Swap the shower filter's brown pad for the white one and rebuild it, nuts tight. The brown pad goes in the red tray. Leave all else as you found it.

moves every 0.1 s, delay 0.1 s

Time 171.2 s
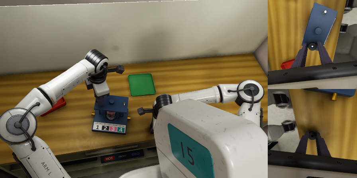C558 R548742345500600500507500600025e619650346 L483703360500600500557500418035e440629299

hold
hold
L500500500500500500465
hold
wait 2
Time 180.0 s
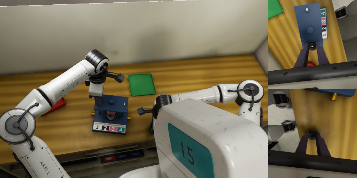C558 R548742345500600500507500600025e619650346 L483703360500600500474500404025e438634300

L500500500500555500500e498506501
L500500500500556500500
L500500500500556500500
L500500499500556500500
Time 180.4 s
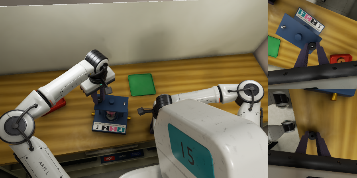C558 R548742345500600500507500600025e619650346 L483703360500600500411500455025e437638301

L500500499500556500500
L500500499500556500500e499505502
L500500499500555500500
L500500499500555500500
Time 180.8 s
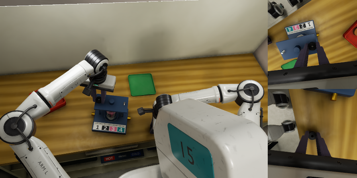C558 R548742345500600500507500600025e619650346 L483703360500600500407500536025e436641302

L500500500500556500500
L500500500500556500500
L500500500500556500500e499505501
L500500500500556500500
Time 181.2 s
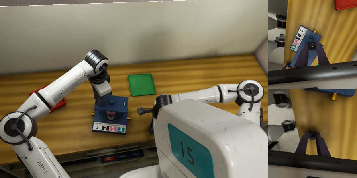C558 R548742345500600500507500600025e619650346 L483703360500600500464500593025e435644302

L500500500500555500500
L500500500500555500500
L499500500500556500500e500503501
L499500500500556500500
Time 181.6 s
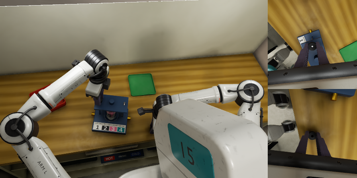C558 R548742345500600500507500600025e619650346 L483703360500600500546500589025e435646303

L500500500500555500500
L500500500500555500500
L500500500500556500500
L500500500500556500500e500502501
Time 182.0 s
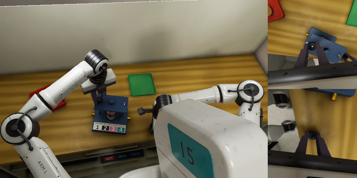C558 R548742345500600500507500600025e619650346 L483703360500600500597500526025e435649304

L500500500500556500500
L500500500500552500510
L500500500500532500500
L500500500500512500500
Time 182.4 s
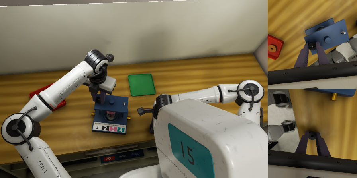C558 R548742345500600500507500600025e619650346 L483703360500600500591500458025e435650304

hold
hold
hold
L500501500500476500500
L500500500500453500500
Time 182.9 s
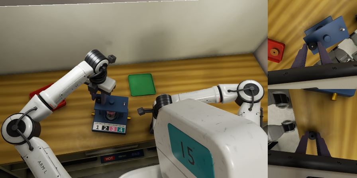C558 R548742345500600500507500600025e619650346 L483703360500600500592500460035e435650304

L500500500500445500500e500493498
L500500500500445500500
L500500500500444500500
L500500500500444500500
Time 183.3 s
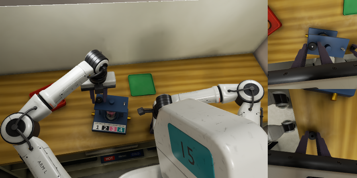C558 R548742345500600500507500600025e619650346 L483703360500600500592500540035e435648304

L500500500500444500500
L500500500500445500500e500493497
L500500500500445500500
L500499500500444500500
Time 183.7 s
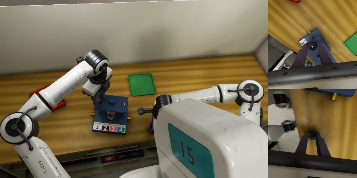C558 R548742345500600500507500600025e619650346 L483704360500600500532500595035e435645303

L500499500501444500500
L500500500501444500500
L500501500500445500500e501493498
L500500500500445500500
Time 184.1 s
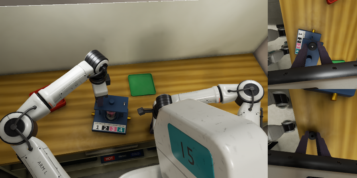C558 R548742345500600500507500600025e619650346 L483703360500600500450500587035e435643302

L500499500500444500500
L500500500500444500500
L500500500500444500500
L500500500500445500500e502491498
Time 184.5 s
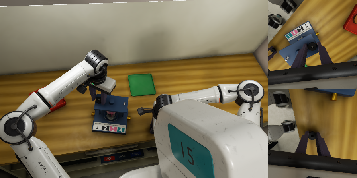C558 R548742345500600500507500600025e619650346 L483703360500600500402500521035e436641302

L500500500500445500500
L500500500500444500500
L501500500500444500500
L500500500500445500500e503490497
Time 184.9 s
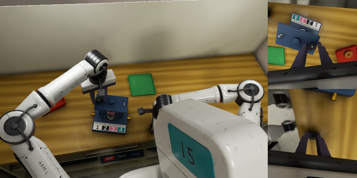C558 R548742345500600500507500600025e619650346 L483703360500600500419500441035e437637301

L500500500500445500500
L500500500500444500500
L500500500500444500500
L500500500500445501500
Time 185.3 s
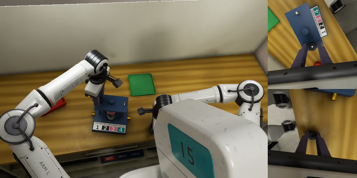C558 R548742345500600500507500600025e619650346 L483703360500600500489500401035e438633300

L500500500500445500500
L500500500500448500500e505489497
L500500500500467500500
hold
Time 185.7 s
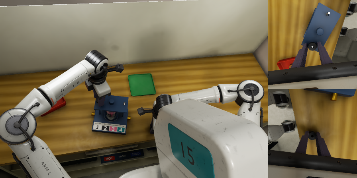C558 R548742345500600500507500600025e619650346 L483703360500600500561500421035e440629299

hold
L499500500500500500465
hold
L500500500
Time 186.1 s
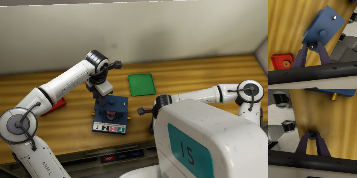C558 R548742345500600500507500600025e619650346 L483703360500600500565500424035e440629299

hold
L500500500500504500500
L500500500500523500500
L500500500500544500500
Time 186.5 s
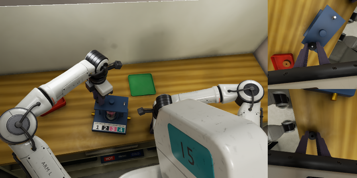C558 R548742345500600500507500600025e619650346 L483703360500600500560500420027e439630299

L500500500500554500500
L500500500500556500500
L500500500500556500500
L500500500500555500500
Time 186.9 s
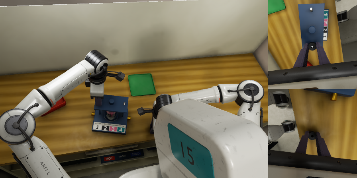C558 R548742345500600500507500600025e619650346 L483703360500600500484500401027e437635300

L500500500500555500500e498506502
L500500500500556500500
L500500500500556500500
L500500499500556500500
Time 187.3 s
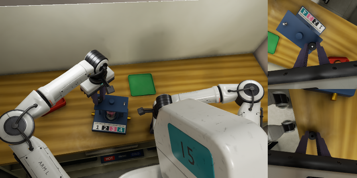C558 R548742345500600500507500600025e619650346 L483703360500600500416500446027e436638301

L500500499500556500500
L500500499500555500500e499505501
L500500499500555500500
L500500499500556500500
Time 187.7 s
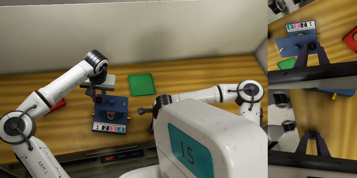C558 R548742345500600500507500600025e619650346 L483704360500600500403500526027e436641302

L500500500500556500500
L500500500500556500500
L500500500500555500500e500502501
L500500500500555500500
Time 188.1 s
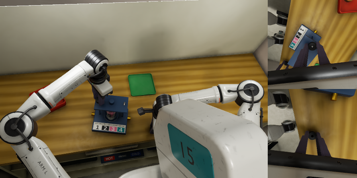C558 R548742345500600500507500600025e619650346 L483704360500600500455500589027e435644303

L500500500500556500500
L500500500500556500500
L500500500500556500500
L500500500500556500500
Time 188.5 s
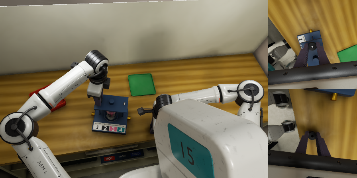C558 R548742345500600500507500600025e619650346 L483704360500600500536500593027e435647303

L500500500500556500500
L500500500500555500500e500503501
L500500500500555500500
L500500500500556500500
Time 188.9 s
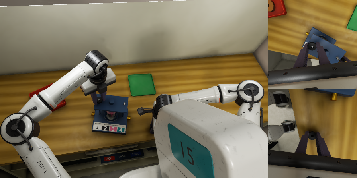C558 R548742345500600500507500600025e619650346 L483704360500600500593500536027e435649304

L500500500500556500500
L500500500500552500510e500502501
L500500500500532500508
L500500500500512500500
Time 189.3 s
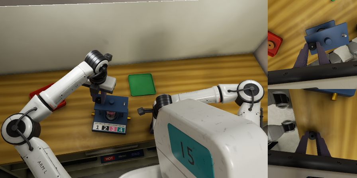C558 R548742345500600500507500600025e619650346 L483704360500600500592500461027e435650304

hold
hold
hold
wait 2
L500500500500481500500
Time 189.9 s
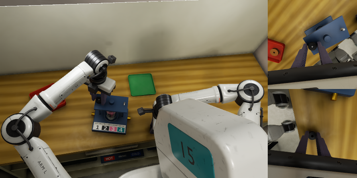C558 R548742345500600500507500600025e619650346 L483704360500600500590500456035e435650304

L500500500500462500500
L500500500500455500500
L500500500500455500500
L500500500500455500500e500494498
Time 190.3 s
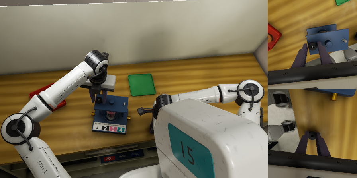C558 R548742345500600500507500600025e619650346 L483704360500600500600500508035e435650304

L500500500500455500500
L500500501500455500500
L500500500500458500500
L500500500500474500500
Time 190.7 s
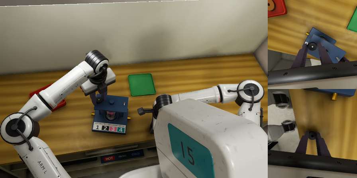C558 R548742345500600500507500600025e619650346 L483704360500600500573500569035e435648304

L500500500500491499500
hold
L500500500500500500465
hold
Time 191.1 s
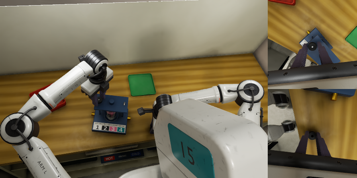C558 R548742345500600500507500600025e619650346 L483704360500600500561500579035e435648303

hold
hold
L500500500500503500500
L500500500500519500500
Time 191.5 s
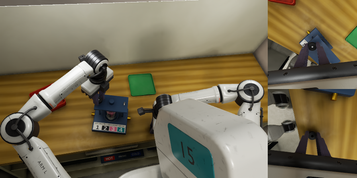C558 R548742345500600500507500600025e619650346 L483704360500600500562500579026e435648304

L500500500500536500500
L500500500500544500500e500501500
L500500500500545500500
L500500500500545500500
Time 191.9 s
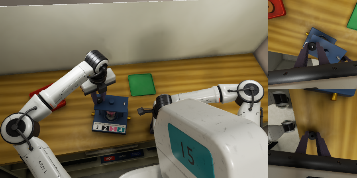C558 R548742345500600500507500600025e619650346 L483704360500600500593500537026e435649304

L500500500500545500500
L500500500500545500500
L500500500500542500500
L500500500500526500500
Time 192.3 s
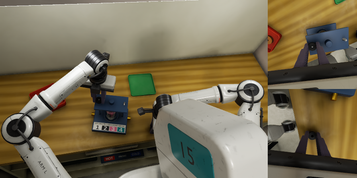C558 R548742345500600500507500600025e619650346 L483704360500600500596500471025e435651304

L500500500500509500500
hold
hold
L500500500500500500520
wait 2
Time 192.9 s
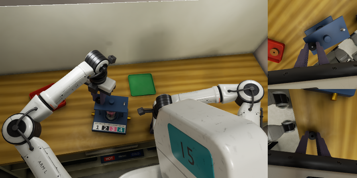C558 R548742345500600500507500600025e619650346 L483704360500600500590500457025e435651304

hold
hold
hold
R500494500 L500497500500498500500
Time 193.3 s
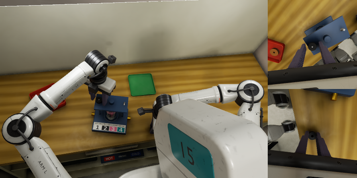C558 R548742345500600500507500600025e619650346 L483704360500600500590500457045e435651304

R500485500 L500491500500495500500
R500472500 L499486500500492500500
R500459500 L497484499500491500500
R500451500 L488487497500490500500e495491492
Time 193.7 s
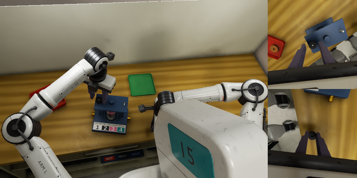C558 R548731345500600500508500600025e621645344 L483699360500600500594500466045e435649304

R500447500 L476493495500490500500
R499447500500498500500 L464499492500489500500
R497448501500495500500 L455500490500487500500
R494455502500488499500e494480493 L450500489500486500500
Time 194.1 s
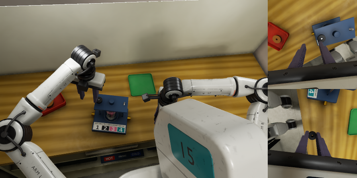C558 R548707345499600500504500600025e623636340 L468697357500600500599500483045e428648296

R490464503500479499500 L449500489500486500500
R485477505500470500500 L450501490500486500500
R481489506500462500500 L453501491500487500500
R479496507500458500500 L461500492500489500500
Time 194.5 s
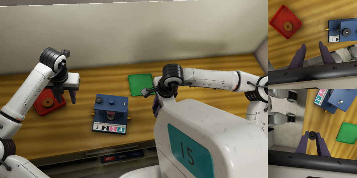C558 R542696347500600500462500592025e616633341 L446697353501600500600499504045e420651286

R478500507500456500500 L472500494500492501500
R479501507500456500500e478507505 L483500496500495501500
R479501507500456500500
R478501507500456501500
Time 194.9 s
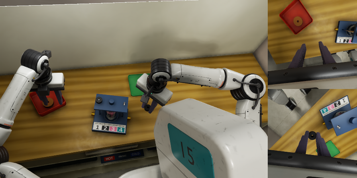C558 R532696350500600500413500549025e607637344 L438697351500600500599500513045e417652282

R479501507500456500500
R479501507501457500500
R479501506501457500500
R479501507500456501500
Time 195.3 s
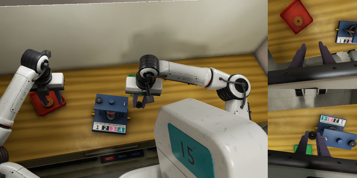C558 R523697354500600500401500486025e597641345 L438697351500600500599500512045e418651282

R479501507500456501500
R479501507500457500500
R480500506501459500500
R483500505500465500500
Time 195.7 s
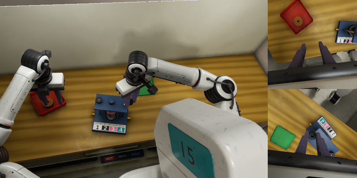C558 R514697357500600499429500429025e587644344 L438697351500600500599500512045e418651282

R488500504500475500500
R493500503500485501500
R497500501501493501500
hold
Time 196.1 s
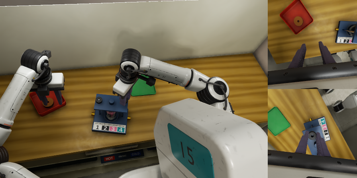C558 R511697358500600500450500413025e583645343 L438697351500600500599500512045e418651282

hold
hold
R500501500500497500500
R500501500500494500500
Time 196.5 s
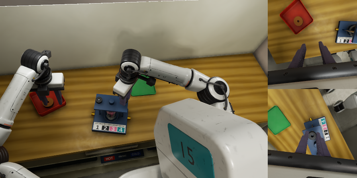C558 R511697358500600500451500413025e583645343 L438697351500600500599500512045e418651282

R500502500500490500500
R500502500500488500500
R500502500500489499500
R501503500500491499500
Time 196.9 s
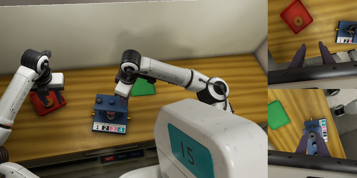C558 R511698358500600500466500406025e583646343 L438697351500600500599500512045e418651282

R500506500500495500500
R500509500500498500500
R500510500e502500500
R500510500e502502501
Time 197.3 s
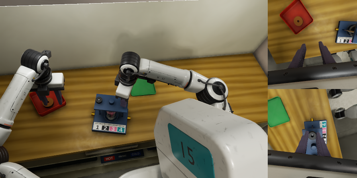C558 R511701358500600500471500404025e583647344 L438697351500600500599500512045e418652282

R500505500e502503501
Re501501500
hold
hold
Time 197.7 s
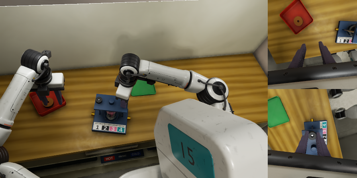C558 R511702358500600500471500404025e583647344 L438697351500600500599500512045e418652282

R499503500500524500500
R499503500500547500500
R499503500500556500500
R500503500500557500500
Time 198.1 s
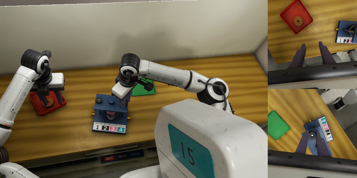C558 R511702358500600500425500434025e583646344 L438697351500600500599500512045e418652282

R500503500500557500500
R500502500500557500500
R500502501501558500500
R500502501501558500500
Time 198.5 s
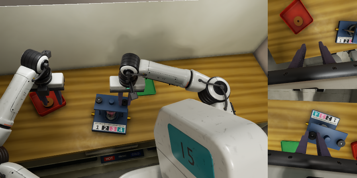C558 R511702358500600500401500513025e584644343 L438697351500600500599500512045e418652282

R500502501501557500500e501492498
R501502501501557500500
R501502500501558500500
R501502500500558499500
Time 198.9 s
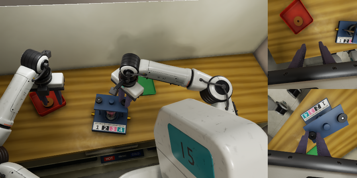C558 R510702358499600500444500583025e584641342 L438697351500600500599500512045e418651282

R501502500500557499500
R501502500501557499500
R502502500500557499500e500490496
R502502500500557499500
